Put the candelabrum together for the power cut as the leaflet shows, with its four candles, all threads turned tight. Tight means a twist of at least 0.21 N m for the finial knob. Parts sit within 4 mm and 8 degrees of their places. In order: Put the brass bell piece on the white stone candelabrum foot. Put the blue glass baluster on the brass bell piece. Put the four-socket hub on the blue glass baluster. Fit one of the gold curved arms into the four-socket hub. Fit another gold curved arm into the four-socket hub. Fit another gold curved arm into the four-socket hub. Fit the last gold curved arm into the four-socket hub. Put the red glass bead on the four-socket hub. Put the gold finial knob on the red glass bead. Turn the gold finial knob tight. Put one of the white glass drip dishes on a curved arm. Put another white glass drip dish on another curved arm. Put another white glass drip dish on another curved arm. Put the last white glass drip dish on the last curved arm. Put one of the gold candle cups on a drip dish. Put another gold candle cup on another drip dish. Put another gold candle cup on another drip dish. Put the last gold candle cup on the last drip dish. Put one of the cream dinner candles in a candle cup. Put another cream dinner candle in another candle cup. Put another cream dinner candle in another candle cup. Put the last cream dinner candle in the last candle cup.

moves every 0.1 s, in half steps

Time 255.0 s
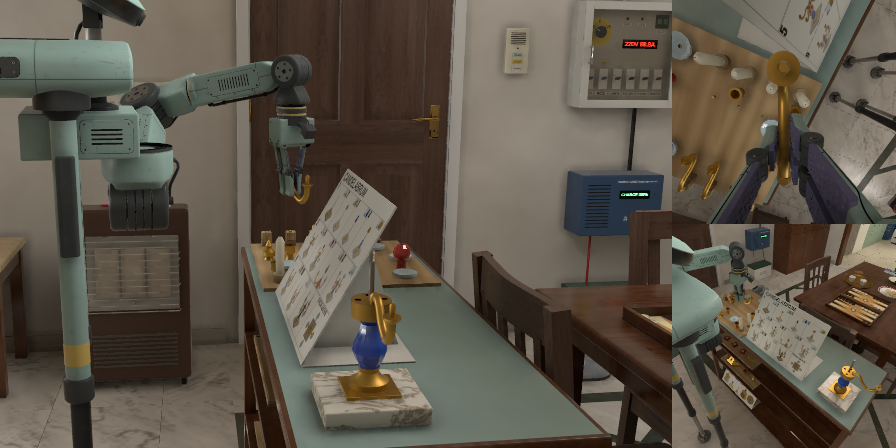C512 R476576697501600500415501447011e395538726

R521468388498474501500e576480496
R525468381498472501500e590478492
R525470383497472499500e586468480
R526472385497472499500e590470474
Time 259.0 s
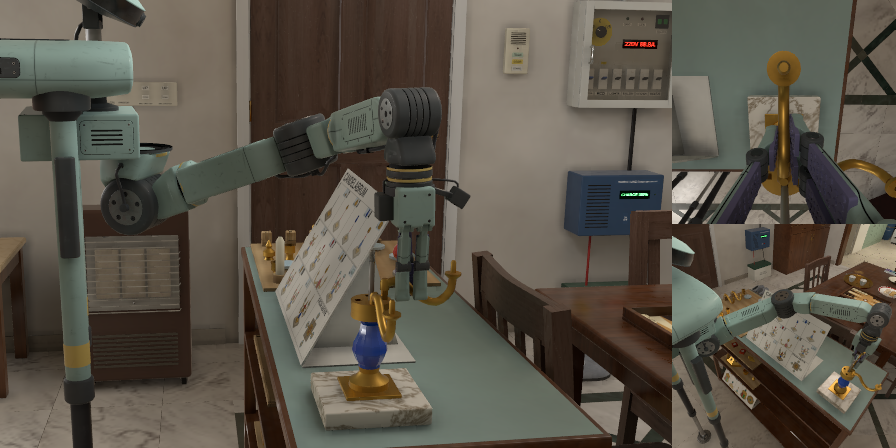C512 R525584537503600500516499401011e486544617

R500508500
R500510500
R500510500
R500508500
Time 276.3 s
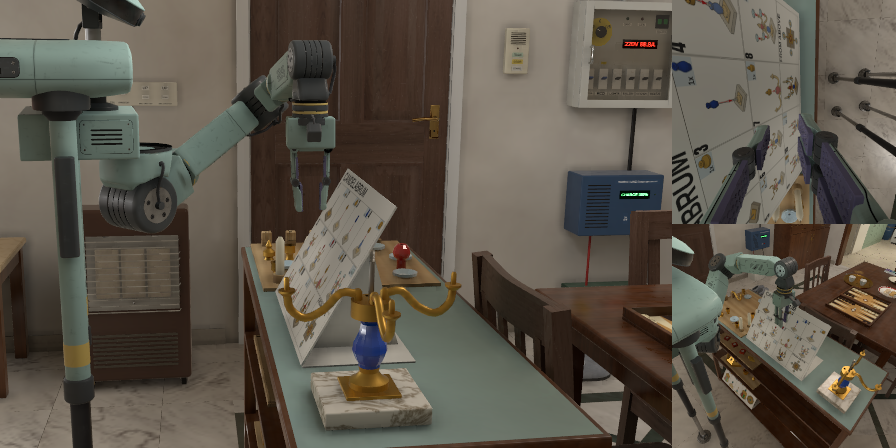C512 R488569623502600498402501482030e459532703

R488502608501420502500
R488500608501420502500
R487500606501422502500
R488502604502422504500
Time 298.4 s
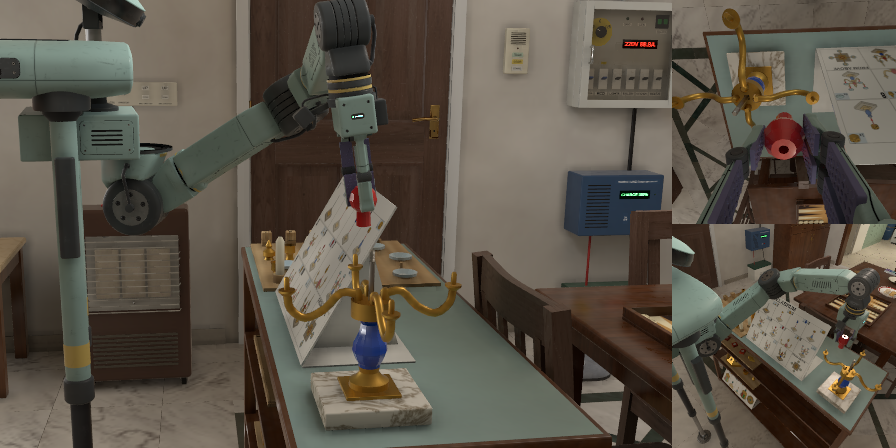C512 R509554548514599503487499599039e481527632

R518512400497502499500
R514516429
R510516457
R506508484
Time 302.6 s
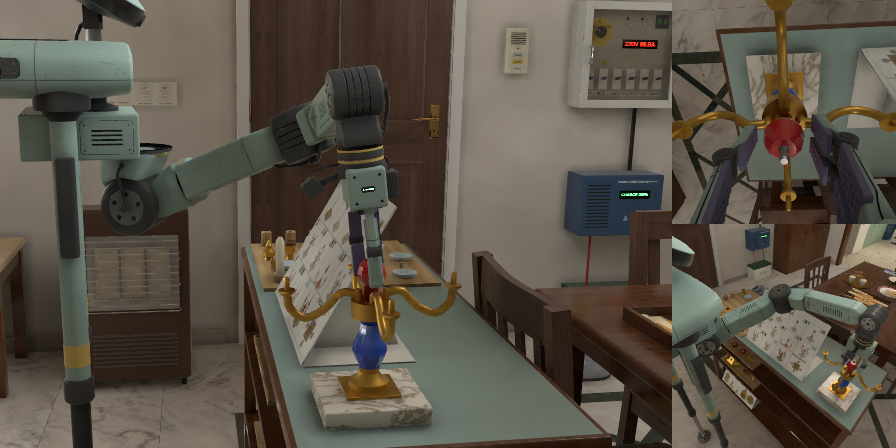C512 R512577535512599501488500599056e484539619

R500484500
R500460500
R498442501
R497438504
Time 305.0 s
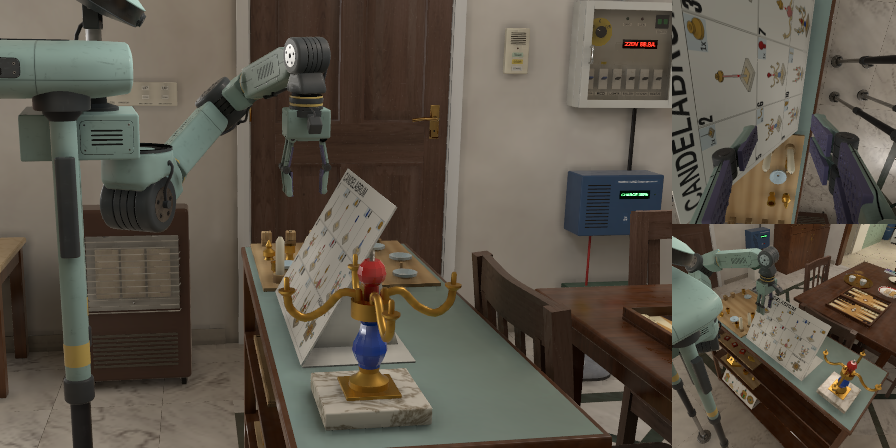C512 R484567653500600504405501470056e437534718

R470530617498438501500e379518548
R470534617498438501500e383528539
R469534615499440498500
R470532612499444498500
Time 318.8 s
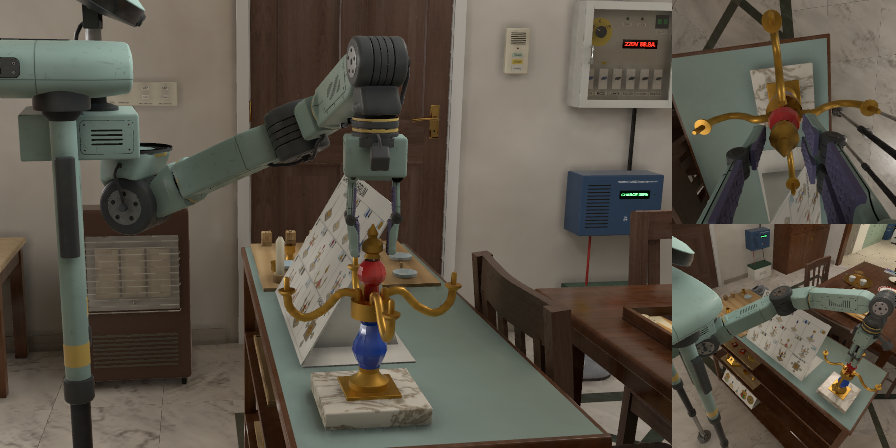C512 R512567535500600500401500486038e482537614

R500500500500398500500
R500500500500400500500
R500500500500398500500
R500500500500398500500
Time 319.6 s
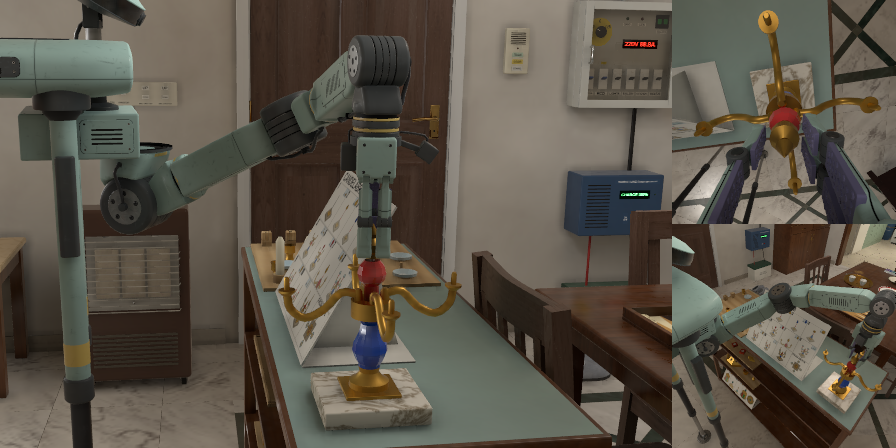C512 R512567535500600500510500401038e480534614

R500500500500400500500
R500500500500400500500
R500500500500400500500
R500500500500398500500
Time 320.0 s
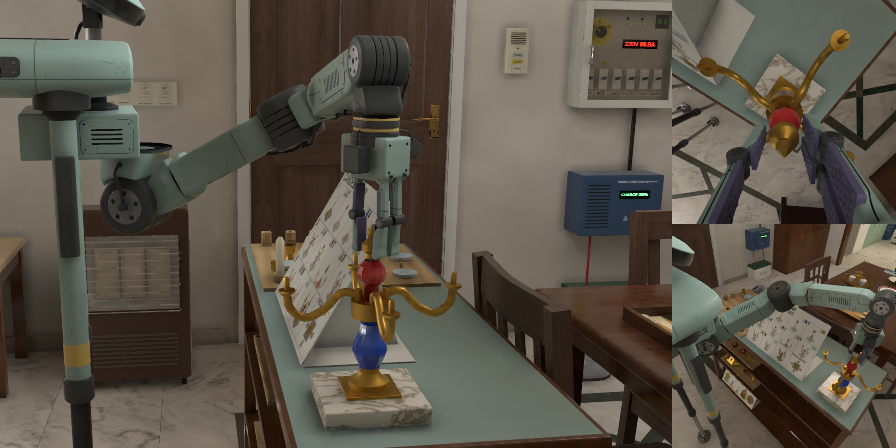C512 R512567535500600500576500435038e479532615

R500500500500406500500
R500500500500444500500
hold
R500500500500498500500
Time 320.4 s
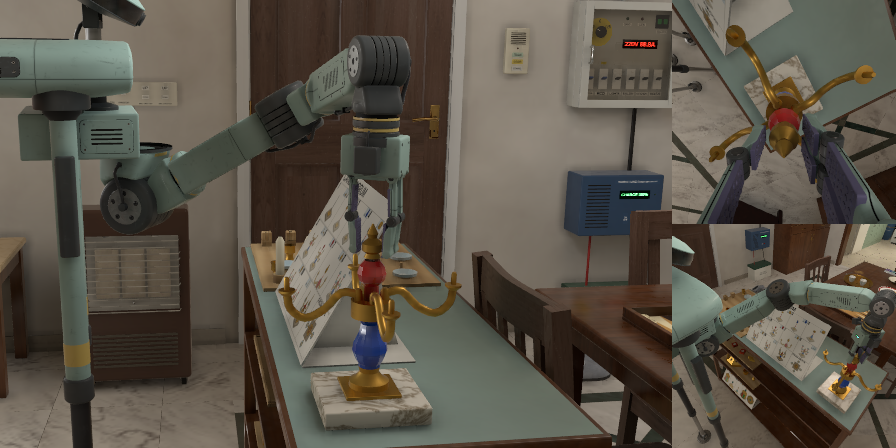C512 R512567535500600500594500465038e479530615

hold
R500500500500500500482
hold
hold
hold
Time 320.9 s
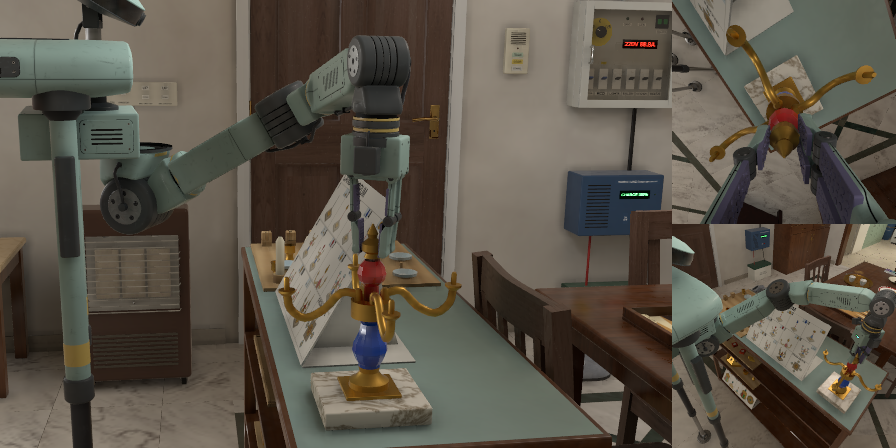C512 R512567535500600500594500465029e479530615

R500500500
hold
R500500500500508500500
R500500500500546500490
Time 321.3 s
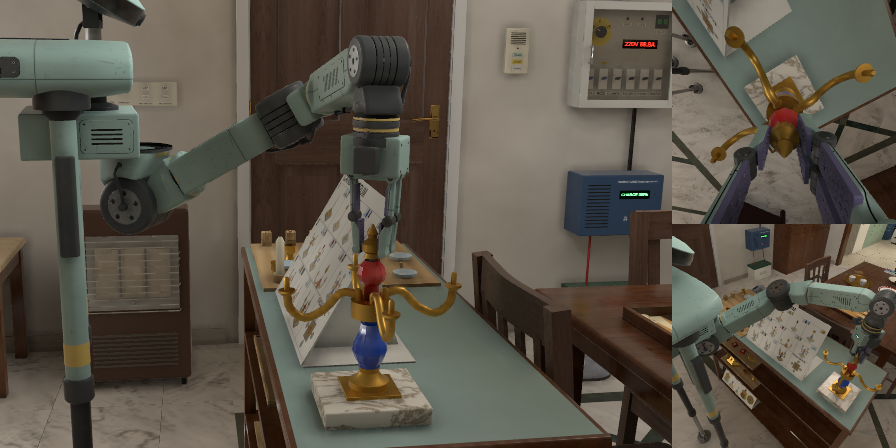C512 R512567535499600500591501460028e479531615

R500500500500586500500
R500500500500606500500
R500500500500606500500
R500500500500608500500
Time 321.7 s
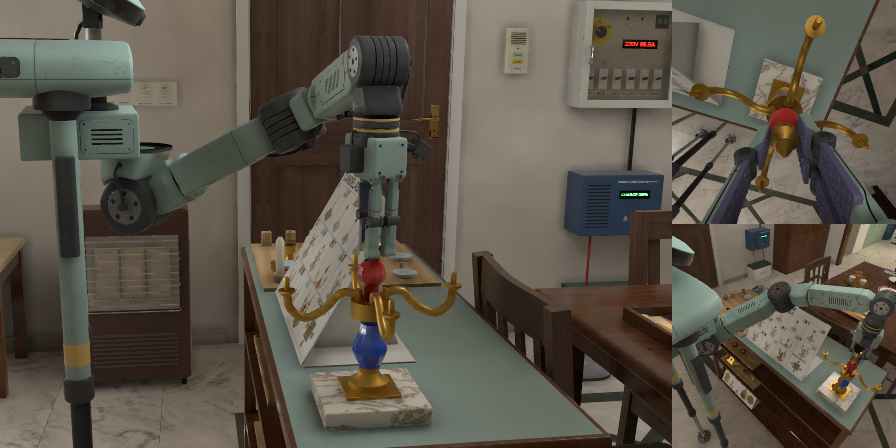C512 R512567535500600501545501411028e480533615

R500500500500608500500
R500500500500608500500
R498500501500606500500
R498500501500606500500
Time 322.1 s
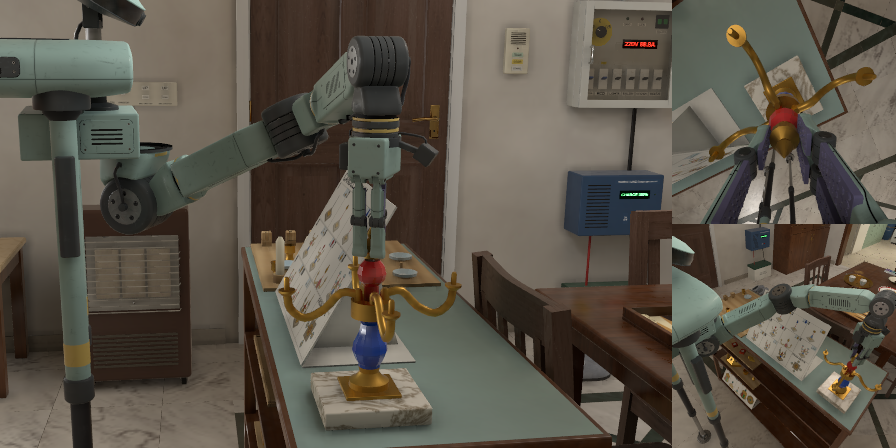C512 R512567535500600501457501410028e481535614

R498500501500608500500
R498500501500608500500
R498500501500606500500
R498500501501608502500
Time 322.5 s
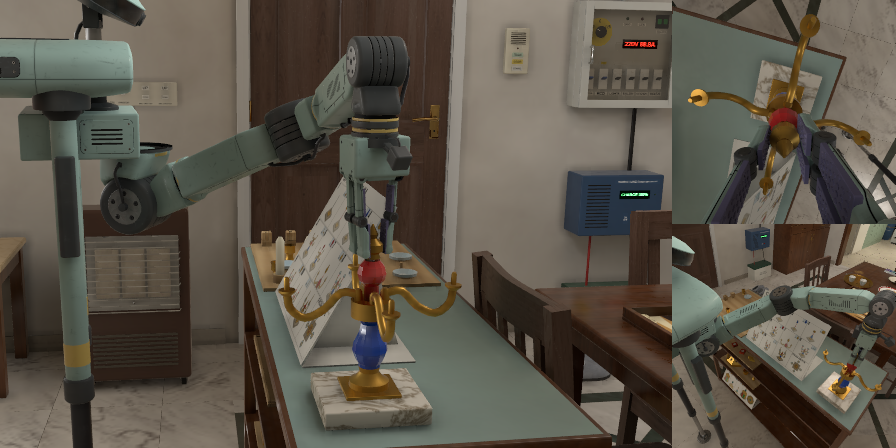C512 R512567535501600500405501470028e482537614

R498500501501610502500
R499500503500608500500
R499500503500608500500
R499500503501608502500
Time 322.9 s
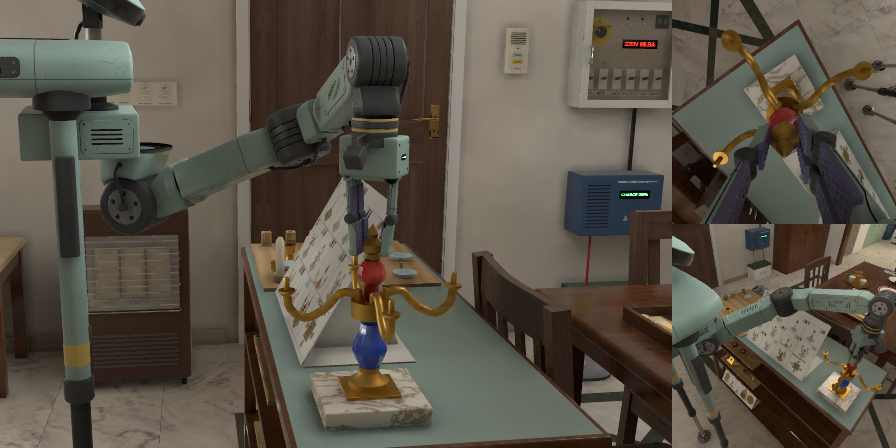C512 R512567535501600500413501549028e483539614

R499500503500606500500
R499500503500608500500
R501500502502610499500
R501500502502608499500
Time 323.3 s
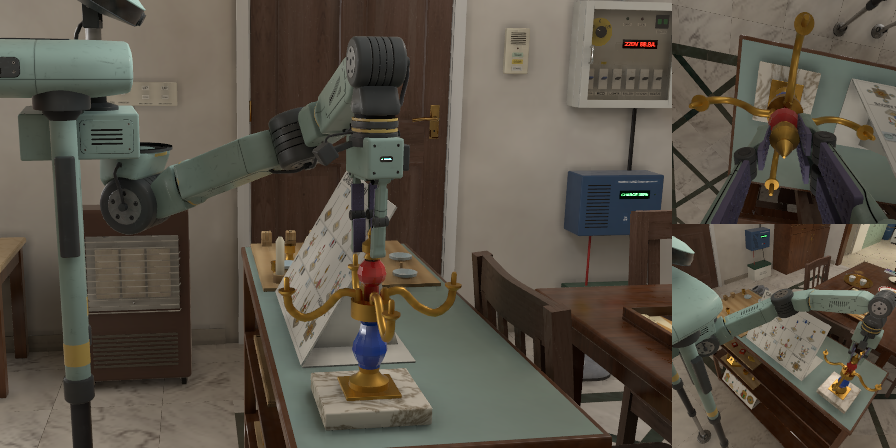C512 R512567535500600499477501597028e483540614

R501500502502610499500
R501500502502606499500
R501500502502608499500
R501500502502606499500
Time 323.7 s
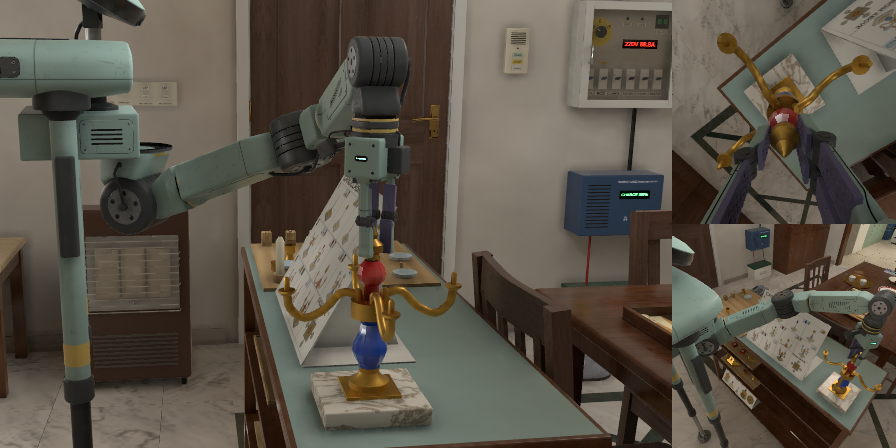C512 R512567535500600499555501583028e484542613

R501500502502600499500
R501500502502562499500
hold
hold
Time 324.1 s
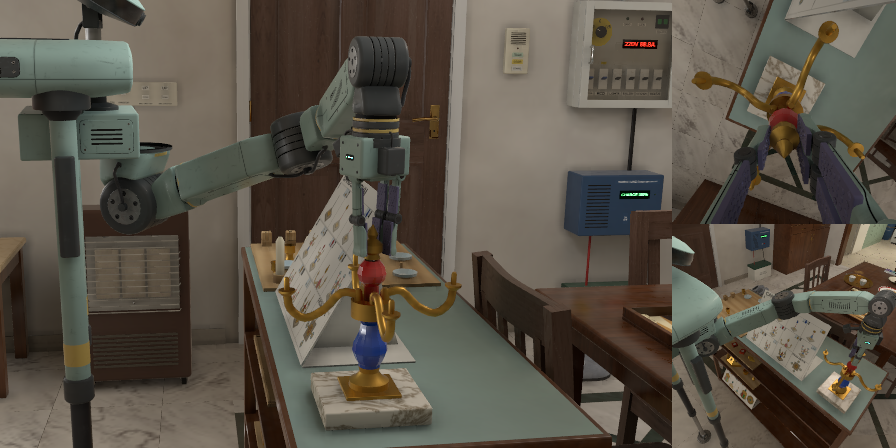C512 R512567535499600499582501557028e484542613

hold
R500500500502500499510
hold
hold
R500500500
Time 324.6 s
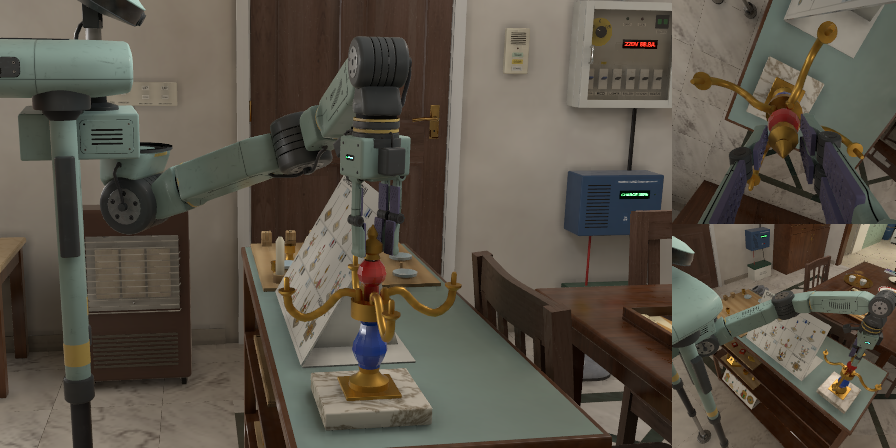C512 R512567535500600500582500557038e484542613

hold
hold
R500500500500476500500
R500500500500436500500
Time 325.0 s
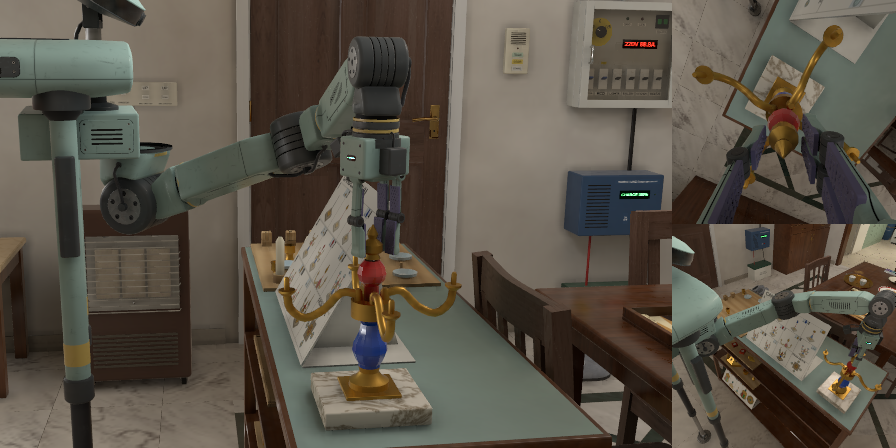C512 R512567535500600500573500568038e484542613

R500500500500410500500
R500500500500402500500
R500500500500400500500
R500498500499398498500
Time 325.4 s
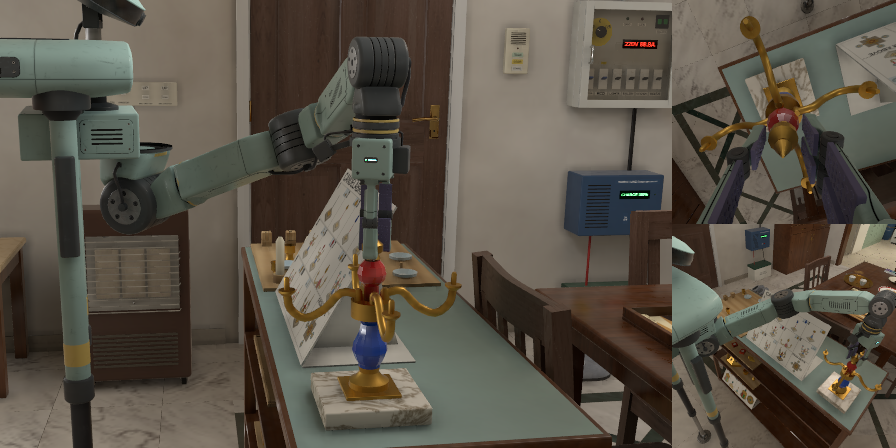C512 R512567535500600500508500600038e483541613

R500498500499398498500
R500500500500400500500
R500502500498400501500e502502499
R500500500498398501500
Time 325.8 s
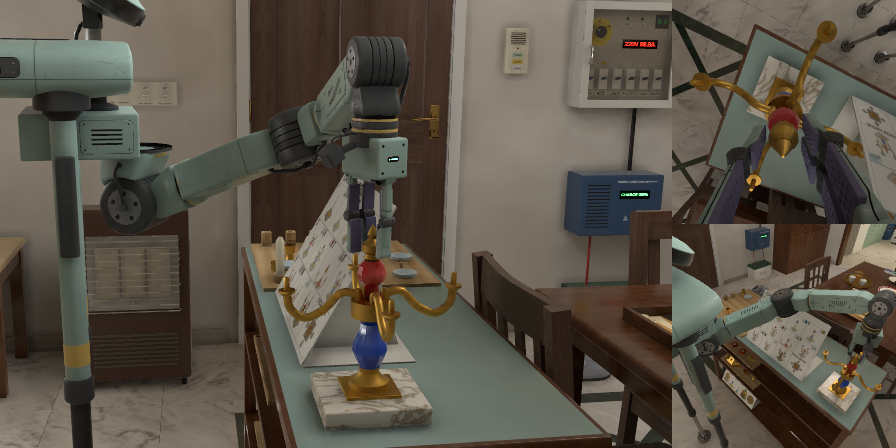C512 R512567535500600500436501577038e483540614

R500500500500400500500
R500500500500402500500
R500500500500402500500
R500500500500398500500
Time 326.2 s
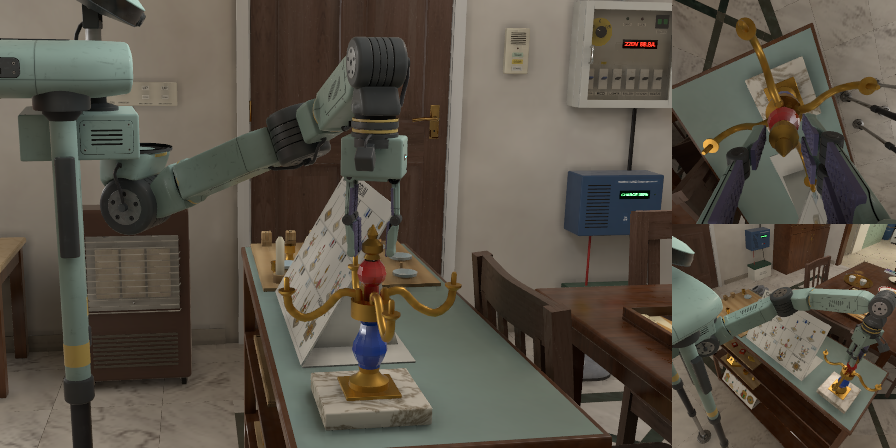C512 R512567535500600500401500512038e483539614

R500500500500398500500
R500500500500400500500
R500500500500398500500
R500500500500400500500
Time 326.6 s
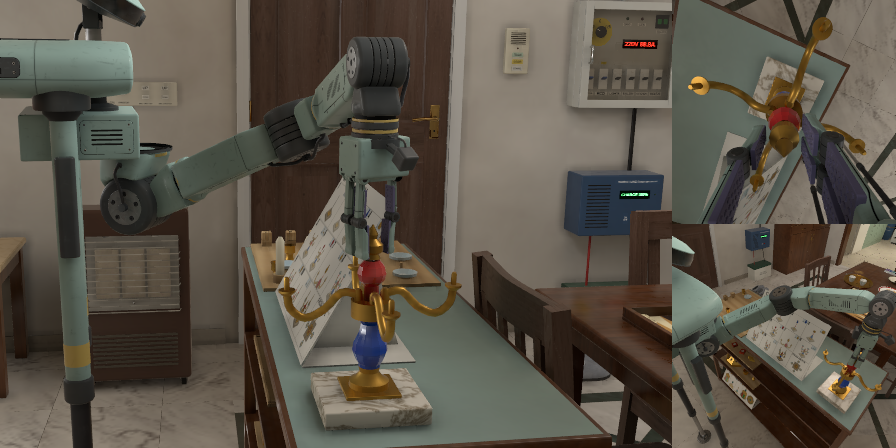C512 R512567535500600501415501448038e482537614

R500500500500400500500
R500498500500400500500
R500500500500400500500
R500500500500400500500
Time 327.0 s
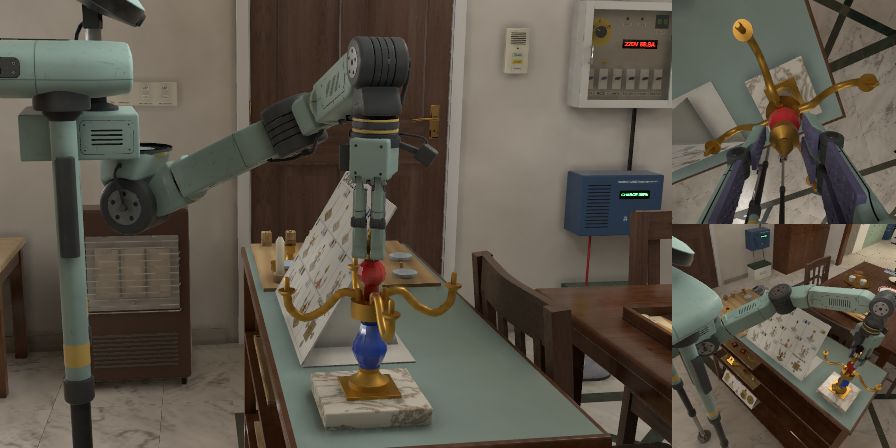C512 R512567535500600501474501403038e481535614

R500500500500400500500
R500500500500400500500
R500500500500402500500
R500498500500400500500
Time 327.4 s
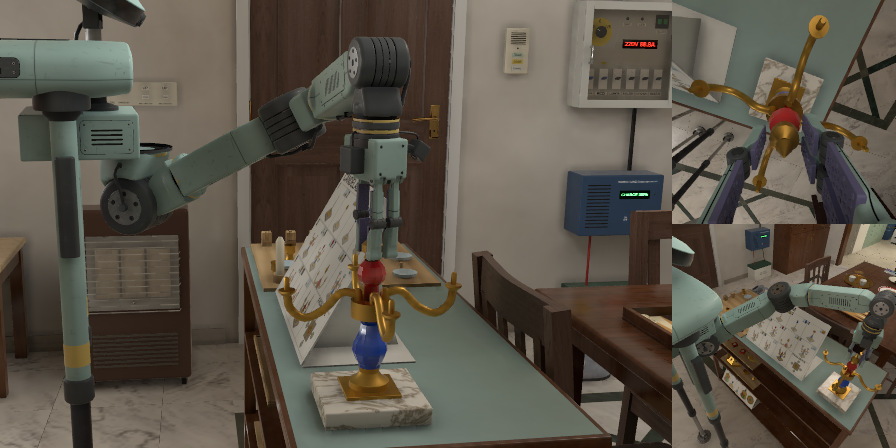C512 R512567535500600501556501417038e480533615

R500500500500400500500
R500500500500398500500
R500500500500424500500
R500498500500462500500
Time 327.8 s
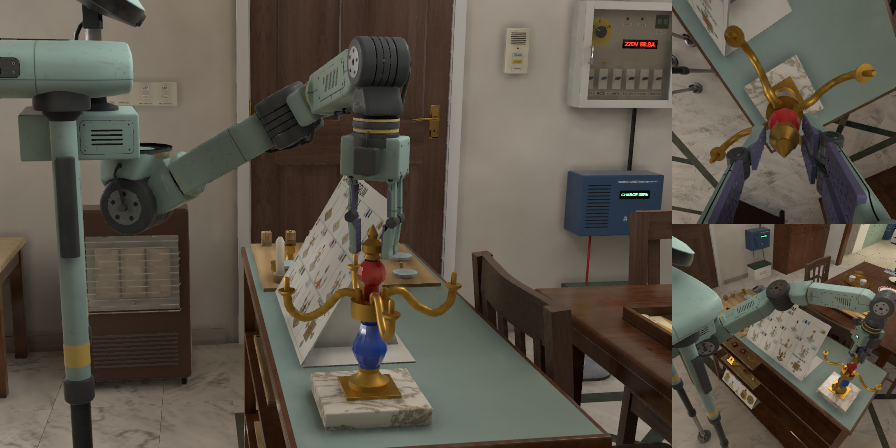C512 R512567535500600500594501467038e479531615

R500500500
hold
hold
R500500500500500500482
hold
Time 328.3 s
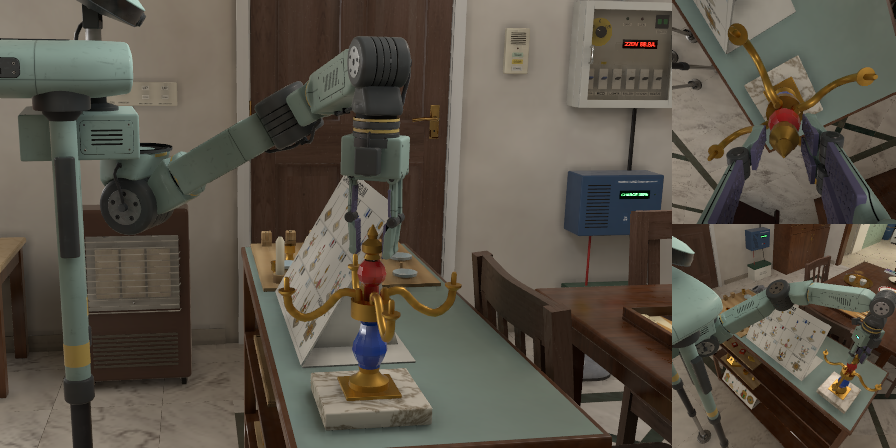C512 R512567535499600500595501468038e479531615

hold
hold
hold
hold
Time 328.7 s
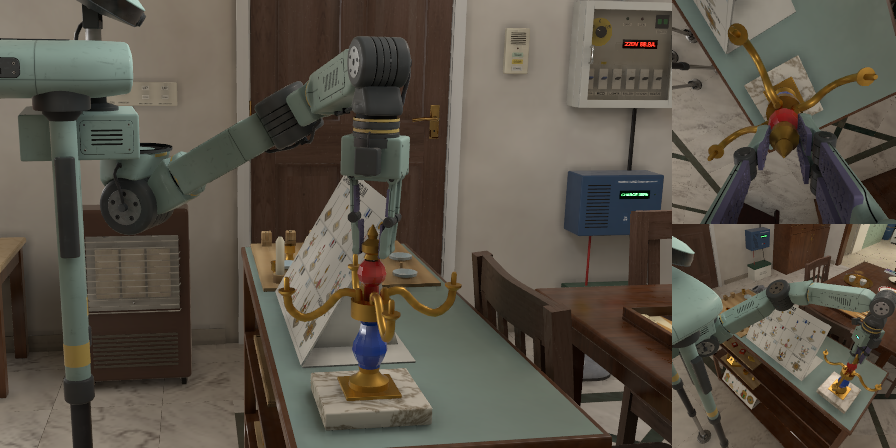C512 R512567535499600500595501468028e479531615

hold
hold
R500500500499522498500
R500500500499564498500
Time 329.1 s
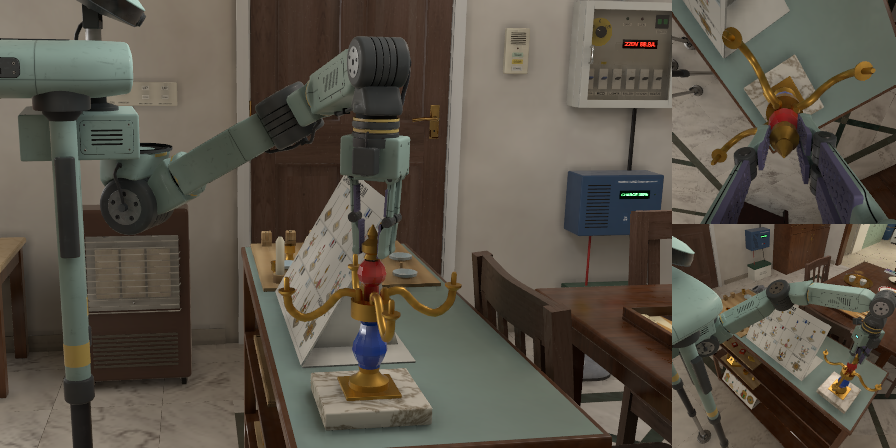C512 R512567535500600500590500456028e479531615

R500500500500592500490
R500500500500600500500
R500500500500598500500
R500500500500600500500
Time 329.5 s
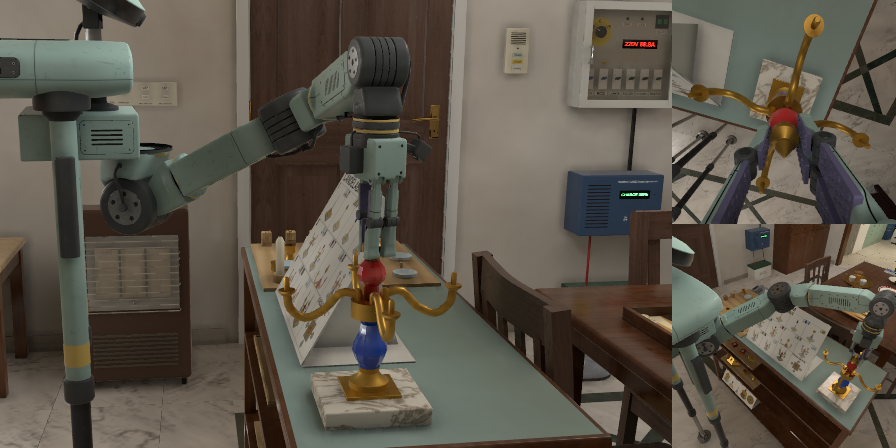C512 R512567535500600501535501406028e480533615

R500500500500602500500
R500500500500600500500
R498500501500600500500
R498500501500600500500
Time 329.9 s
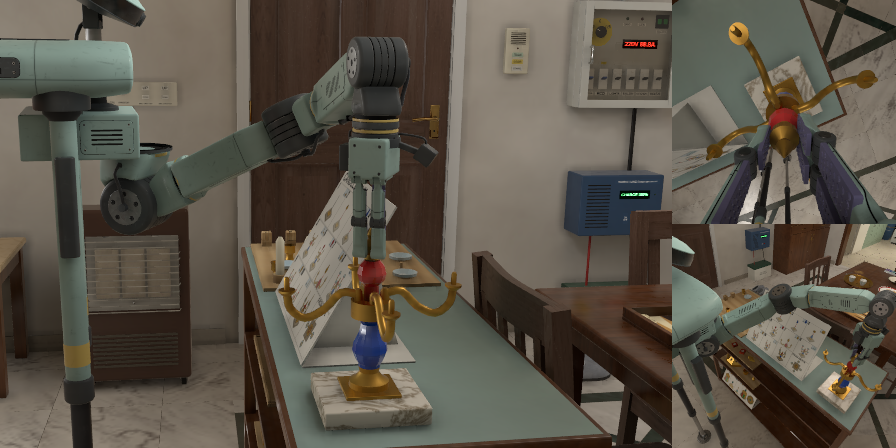C512 R512567535500600500461500408028e481535614

R498500501500602500500
R498500501500602500500
R498500501500600500500
R498500501500600500500
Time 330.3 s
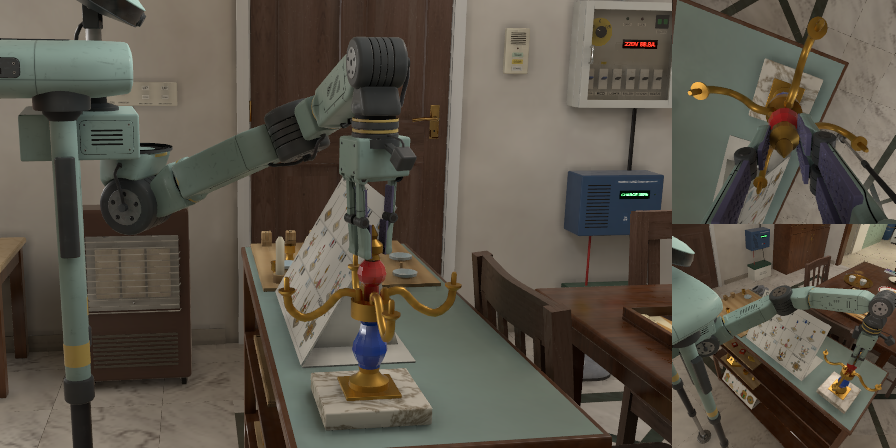C512 R512568535501600500408500461028e482537614

R498500501500600500500
R499500503500602500500
R499500503500600500500
R499500503502602499500
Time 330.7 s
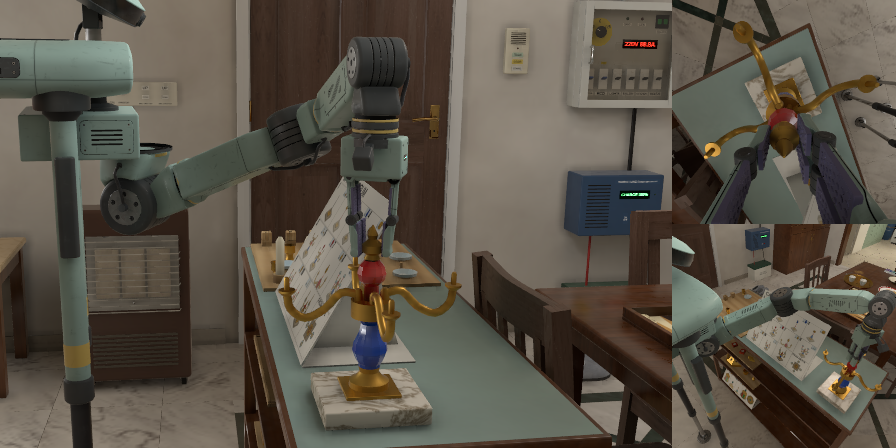C512 R512568535500600499407500536028e483539614

R499500503502602499500
R501500502502600499500
R501500502502602499500
R501500502500598500500
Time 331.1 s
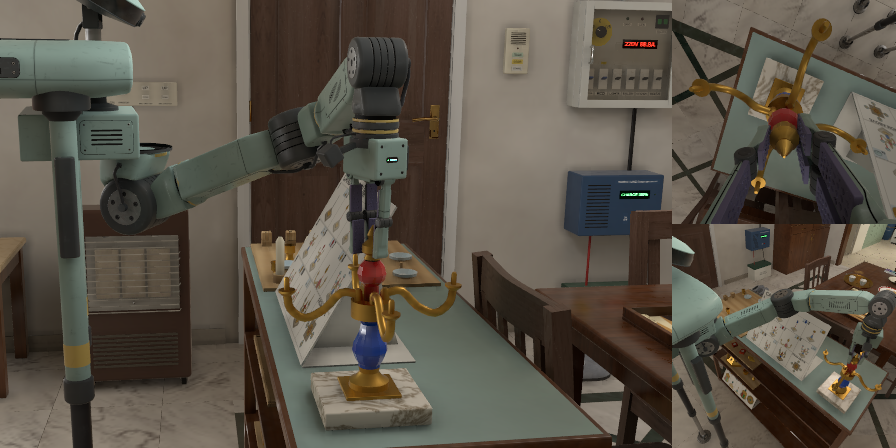C512 R512568535500600499458500591028e483540614

R501500502500600500500
R501500502500600500500
R501500502500602500500
R501500502499600498500
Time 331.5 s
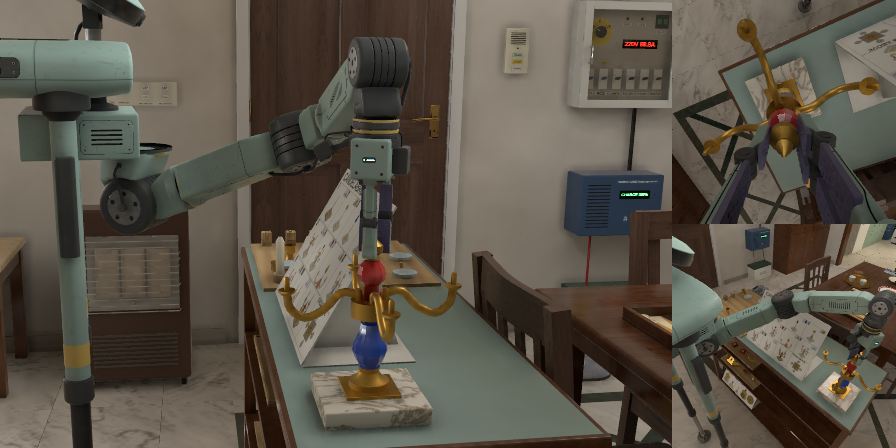C512 R512568535499600500523500597028e484542613

R501500502499600498500
R501500502500600500500
R501500502500578500500
R500500500500538500500
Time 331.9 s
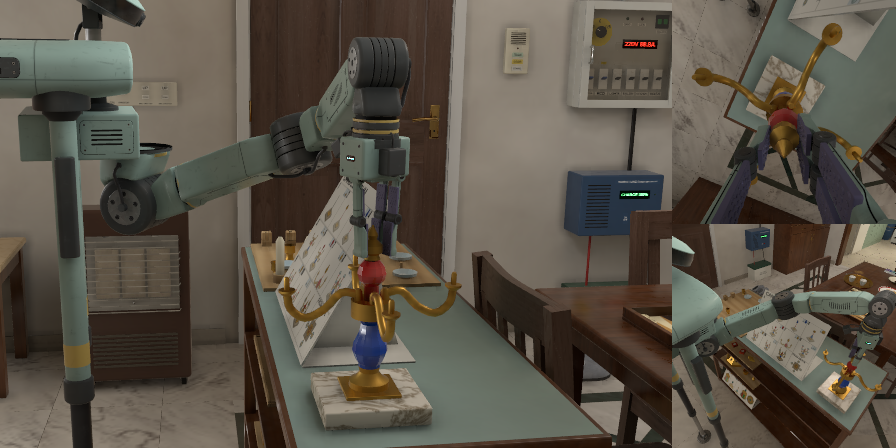C512 R512568535500600500581501558028e484543613

hold
hold
R501500502500500500510
hold
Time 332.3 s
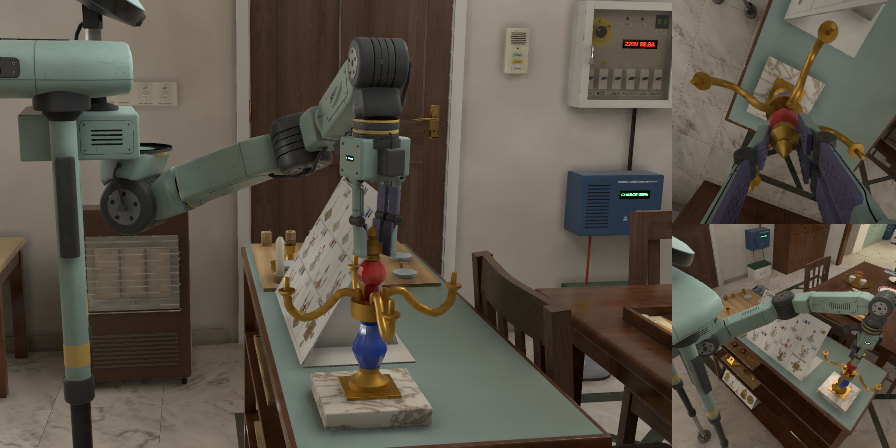C512 R512568535500600500582501557031e484543613

hold
hold
R499500498500492500500
R499500498500456500500
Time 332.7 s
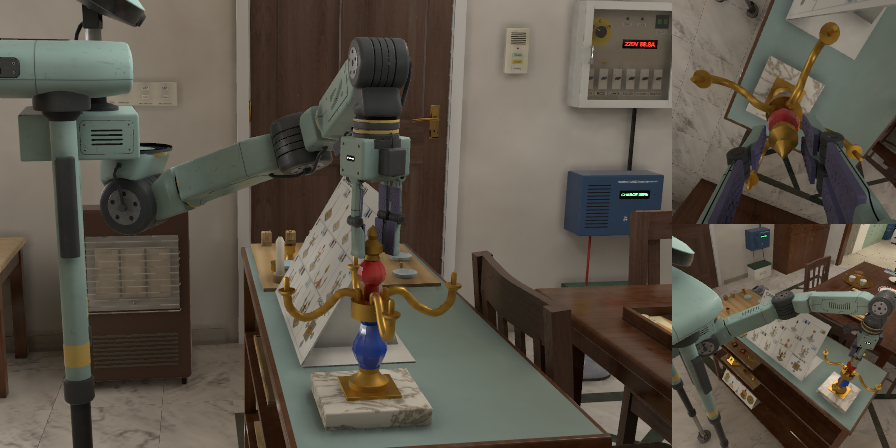C512 R512568535500600500579501562038e484543613

R500500500500420500500
R500500500500402500500
R500500500500400500500
R500500500500398500500
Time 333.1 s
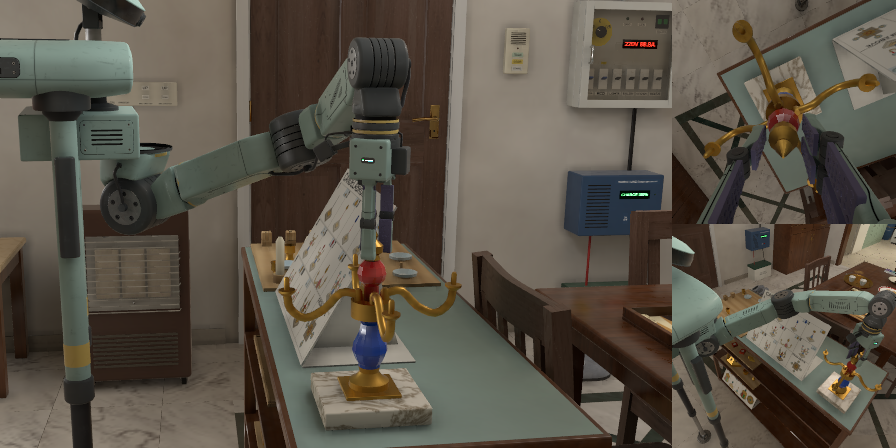C512 R512568535500600500517500599038e484541613

R500500500500398500500
R500500500500398500500
R500500500500400500500e500500500
R500500500500398500500
